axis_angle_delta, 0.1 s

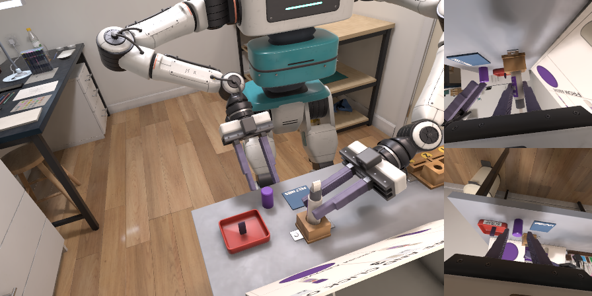R 458 -203 59, 70 12 -71, -17 98 0, 50. L 578 -126 81, 21 -92 -33, 97 22 0, 27. Base. Camera 947 -297 540, -81 1 -59, 12 98 -14

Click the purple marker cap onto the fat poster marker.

right position: 1.6 0.2 -1.6; rotation: 0.28 -0.58 -0.76 0.1; gripper: 4.6
left gripper: 0.0
base: 0.0 0.0 0.0
